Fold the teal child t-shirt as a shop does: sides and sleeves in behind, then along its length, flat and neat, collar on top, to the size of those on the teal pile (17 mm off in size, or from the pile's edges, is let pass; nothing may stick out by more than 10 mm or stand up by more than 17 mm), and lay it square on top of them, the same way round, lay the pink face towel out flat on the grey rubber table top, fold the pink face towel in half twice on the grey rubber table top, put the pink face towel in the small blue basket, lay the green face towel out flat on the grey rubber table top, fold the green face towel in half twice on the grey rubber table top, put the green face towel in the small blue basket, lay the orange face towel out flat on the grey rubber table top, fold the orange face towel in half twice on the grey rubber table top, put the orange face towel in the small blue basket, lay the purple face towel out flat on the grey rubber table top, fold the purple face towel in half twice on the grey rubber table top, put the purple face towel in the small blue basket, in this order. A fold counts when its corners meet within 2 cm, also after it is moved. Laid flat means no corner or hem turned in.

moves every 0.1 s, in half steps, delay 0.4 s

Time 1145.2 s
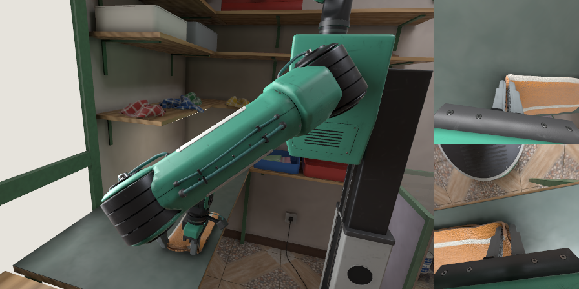C517 R494646420497600507471505404013e528574502 L467643426529595514528478593005e478553338

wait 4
R503502500
hold
hold
R501500502498500501503
hold
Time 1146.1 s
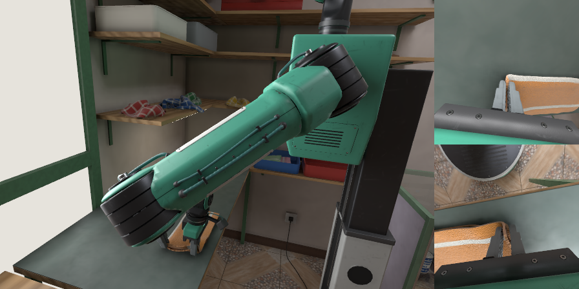C517 R494646420497600507472506404013e528574502 L467643426529595514528478593005e478553338

R504500505497498502504
R503500508
R503502508497500500503
R503502508497500500500
R503500508498500501504
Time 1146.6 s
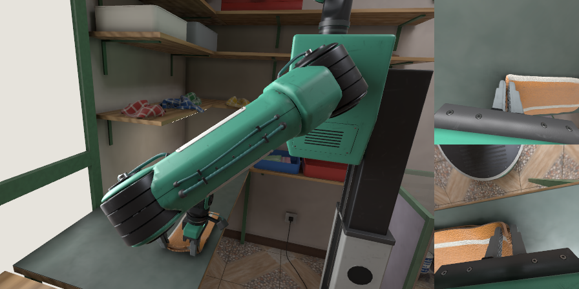C517 R494646420496600506471505404016e529574502 L467643426529595514528478593005e478553338

R503500508497500502500
R504502505496500501504
R505502506
R503502508498502501500
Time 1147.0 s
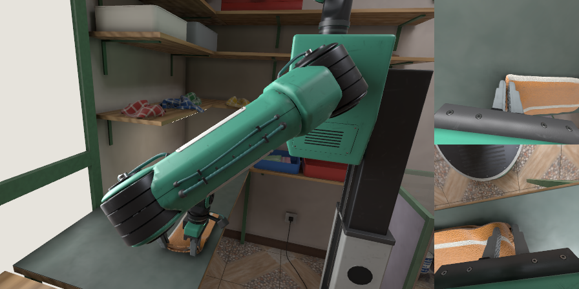C517 R494646421496600504472502404023e529574505 L467643426529595514528478593005e478553338

hold
R504502505500500500500
hold
hold
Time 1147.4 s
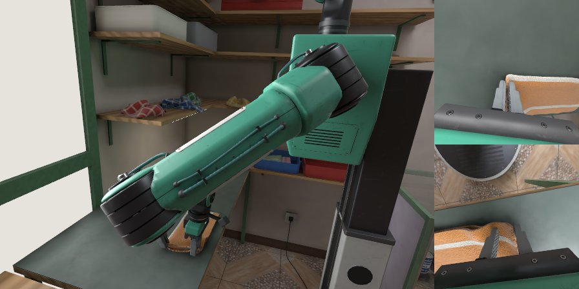C517 R494646421495600501473500404030e530574507 L467643426529595514528478593005e478553338

hold
hold
R502504506
R502506506
hold
R502506506
R502508506
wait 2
